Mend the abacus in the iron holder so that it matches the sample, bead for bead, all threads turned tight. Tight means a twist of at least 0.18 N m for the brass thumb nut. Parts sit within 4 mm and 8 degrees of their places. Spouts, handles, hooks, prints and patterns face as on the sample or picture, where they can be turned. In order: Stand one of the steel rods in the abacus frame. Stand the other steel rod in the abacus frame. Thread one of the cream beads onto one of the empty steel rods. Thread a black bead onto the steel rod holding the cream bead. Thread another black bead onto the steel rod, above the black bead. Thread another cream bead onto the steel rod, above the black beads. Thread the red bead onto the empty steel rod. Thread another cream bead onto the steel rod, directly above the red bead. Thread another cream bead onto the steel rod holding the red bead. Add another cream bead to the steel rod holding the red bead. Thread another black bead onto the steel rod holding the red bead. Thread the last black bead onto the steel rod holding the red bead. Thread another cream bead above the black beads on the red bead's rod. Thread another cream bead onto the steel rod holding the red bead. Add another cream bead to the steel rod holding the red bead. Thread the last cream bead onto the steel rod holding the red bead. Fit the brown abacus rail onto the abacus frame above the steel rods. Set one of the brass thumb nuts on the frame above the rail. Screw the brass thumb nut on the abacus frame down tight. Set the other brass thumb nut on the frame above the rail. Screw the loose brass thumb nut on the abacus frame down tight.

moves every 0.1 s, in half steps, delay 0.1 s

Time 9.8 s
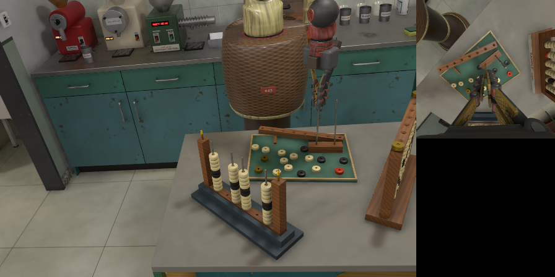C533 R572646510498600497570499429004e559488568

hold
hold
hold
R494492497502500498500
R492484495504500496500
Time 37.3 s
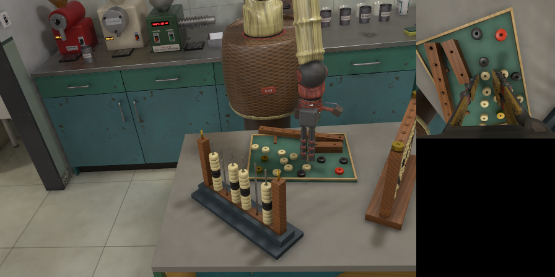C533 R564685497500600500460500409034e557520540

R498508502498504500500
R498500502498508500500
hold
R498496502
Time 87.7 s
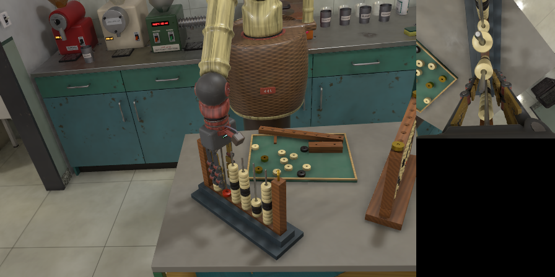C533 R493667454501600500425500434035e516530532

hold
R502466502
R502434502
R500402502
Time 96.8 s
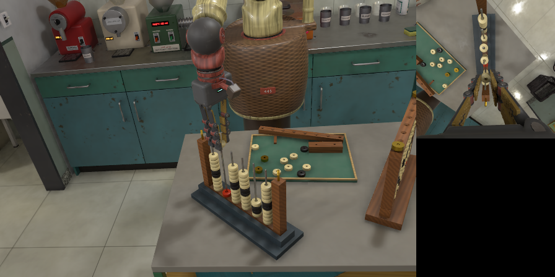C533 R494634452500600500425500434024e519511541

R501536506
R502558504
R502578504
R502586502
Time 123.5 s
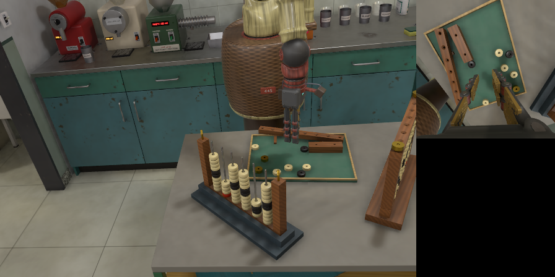C533 R555673506499600500455500411034e551507549

R539538540500492498500
R526524528500494498500
R513510513
hold
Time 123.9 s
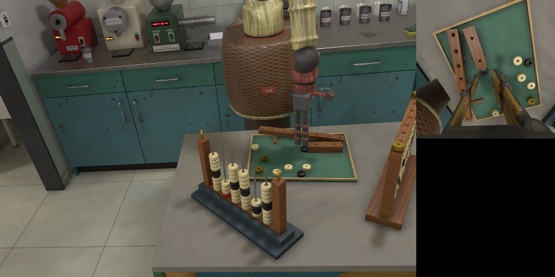C533 R562679512500600500459500409034e556511548

hold
hold
hold
hold
R496498502
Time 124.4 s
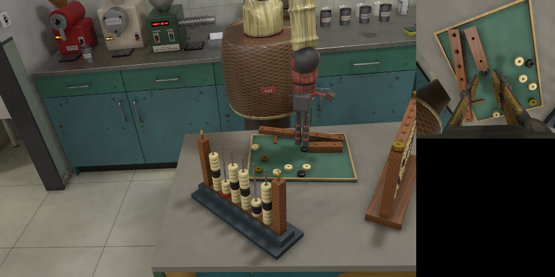C533 R562679512500600500459500409034e556511548

hold
hold
hold
R498510502500498500500
R500524500500496500500
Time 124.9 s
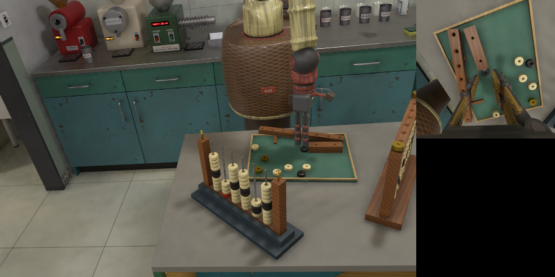C533 R562679512500600500459500409034e556511548

R500530500
R500526500
R498522502
R498518502498500500485
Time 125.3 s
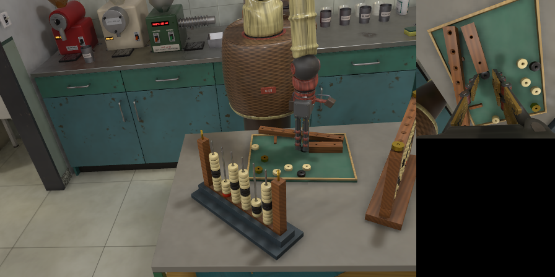C533 R562685511500600501460501408034e557516544

R498508502498504500500
R498502504500508500500
R498496502
hold
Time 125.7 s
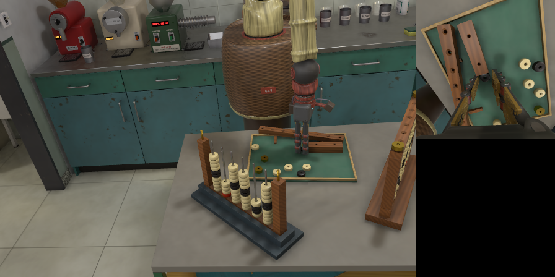C533 R562688512500600500457500410026e557519543

hold
hold
R498496502500500500494
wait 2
R494470497
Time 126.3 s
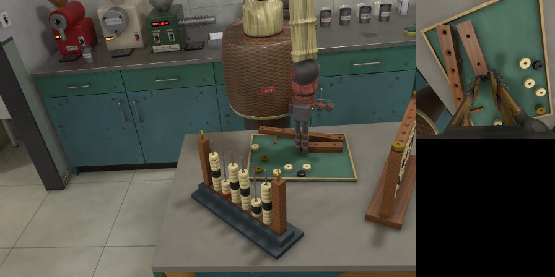C533 R562688511500600501457500410024e557519543

R485442491498502500500
R464426473498506500500
R443428459500510500500
R431434446502512500500
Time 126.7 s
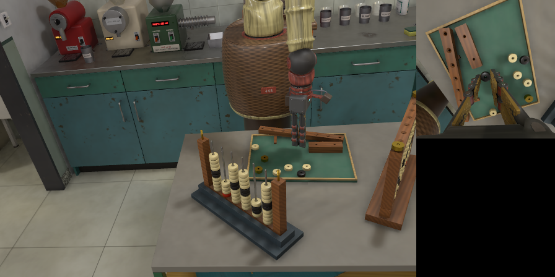C533 R557677508500600499455499411024e554511547

R427438441502512500500
R427440441500512500500
R429440441500510500500
R429440443500510502500
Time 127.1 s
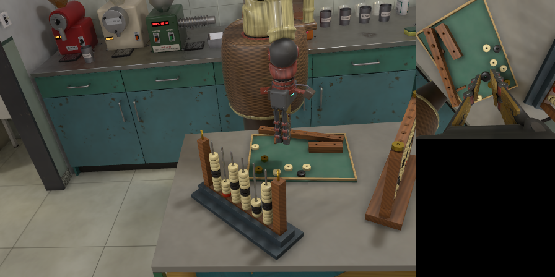C533 R540663494501600500446501416024e541504550

R429438443500512502500
R429438441498512502500
R427440443500512500500
R427440443500512500500
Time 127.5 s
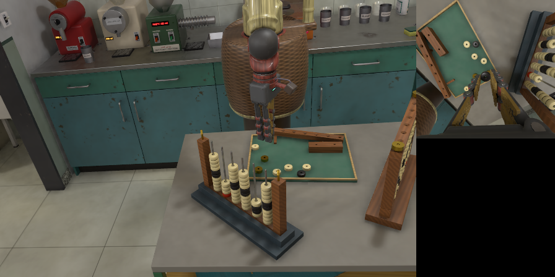C533 R525651482500600500439500421024e533501550

R427440441500512500500
R429440443500512502500
R429440443500512502500
R429440443498512502500
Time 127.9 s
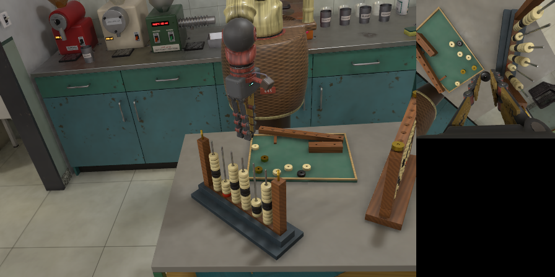C533 R509639470500600501432501426024e526502549

R431440444498512500500
R434444448500510500500
R444450455500508502500
R457462466500508502500
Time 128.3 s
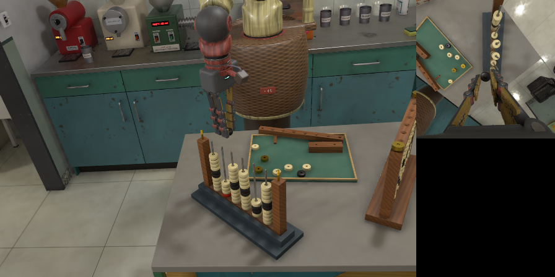C533 R495628459500600501427501432024e520504547

R472472477
R487484491
hold
hold
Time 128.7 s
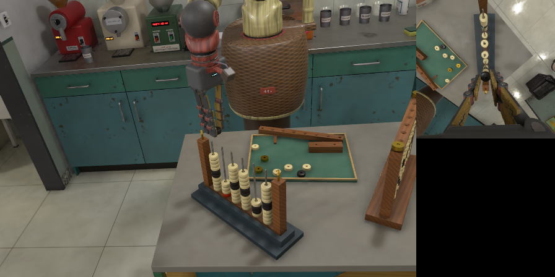C533 R491624456500600501426500433024e518506546

hold
hold
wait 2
R504496502
hold
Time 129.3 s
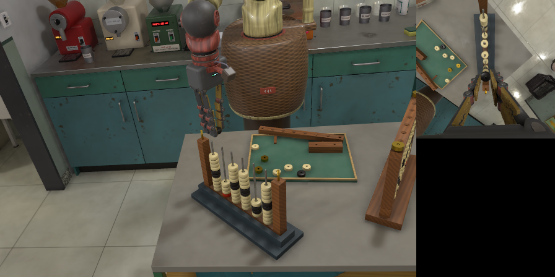C533 R491624455500600500426500433024e518506546

hold
hold
R507520495
R513540489
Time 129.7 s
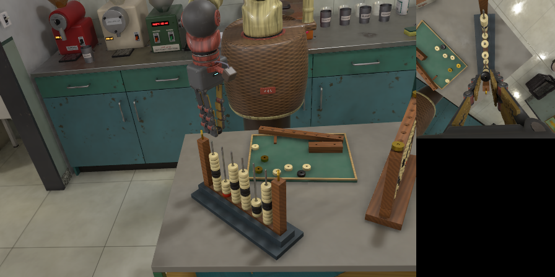C533 R492624455500600500426500433024e519506546

R513548491
R507536495498502500500
R504524502
R502520504498500500500
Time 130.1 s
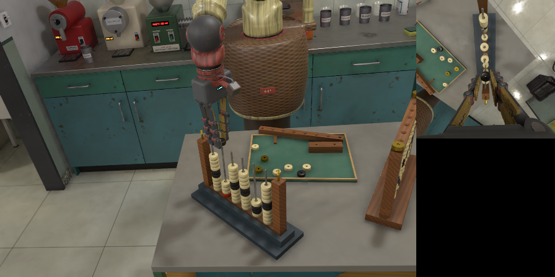C533 R493634453500600500425500434024e519511541

R500532504
R500552504
R500572504
R500582504
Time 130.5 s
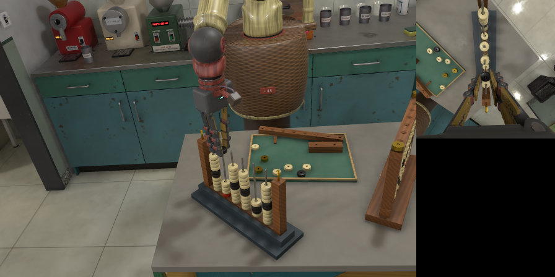C533 R493643453500600500425500433024e517517538

R499586506
R499580506
R501562506
R502542504498500502511
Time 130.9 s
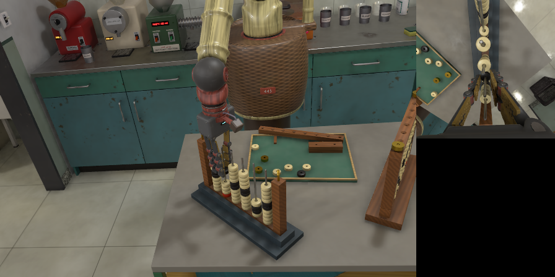C533 R493659454500600501425501433024e516525535

R502518504
R502504504500500500500
hold
hold
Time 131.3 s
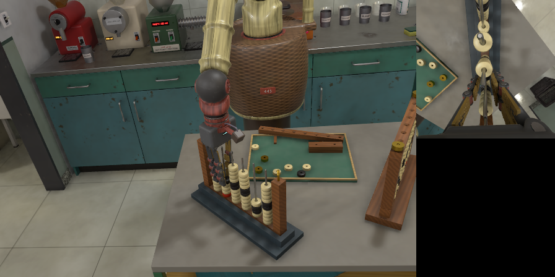C533 R493665454500600500425500433030e516528533

hold
hold
hold
R502464502
R502430502
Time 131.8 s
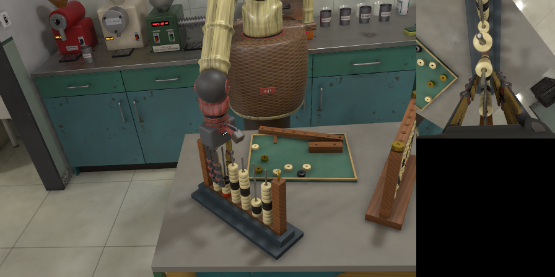C533 R493665454500600500425500433035e516529533

R500398500
R502388504
R502382502
R510388505500498500500
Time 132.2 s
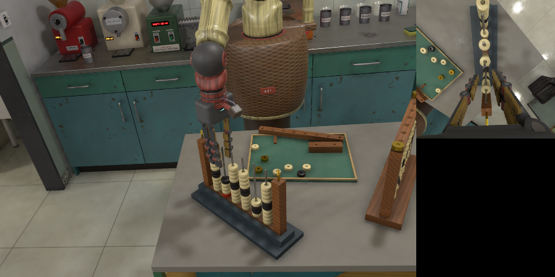C533 R493642454500600499425500434035e518514540

R539420517500486500500
R573460533502472500500
R593502540502464500500
R595530539502462500500
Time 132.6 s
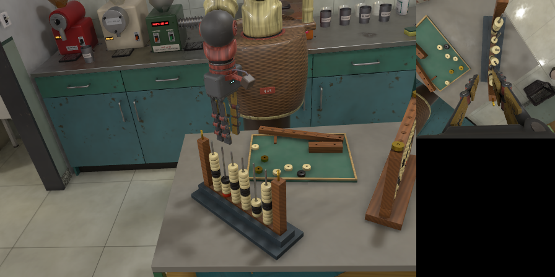C533 R503632458500600500435499424035e523506545

R587554538500462498500
R579568535500460498500
R573574535500460498500
R573576535500462500500
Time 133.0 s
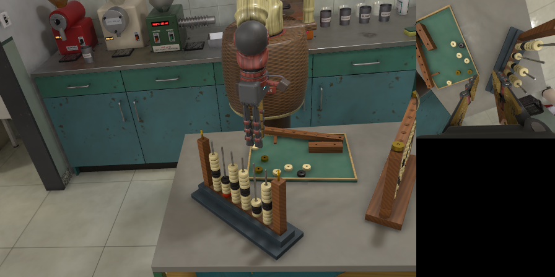C533 R521644465500600500459500409035e531505545

R573578537500462500500
R573576535500462498500
R573576535500462498500
R571576532498464498500
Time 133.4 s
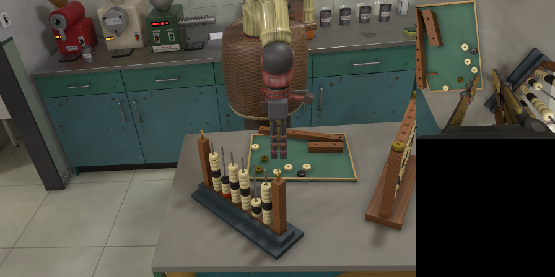C533 R537661471500600500485500401035e539511542

R565572532498466498500
R558562527498468498500
R544546522500476500500
R531532517500484500500
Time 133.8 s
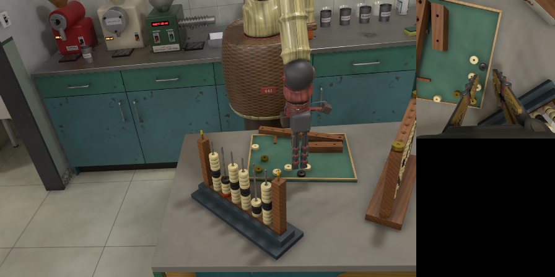C533 R552677477499600500511500401035e549521537

R513514509498492498500
hold
hold
R498496502500500500500
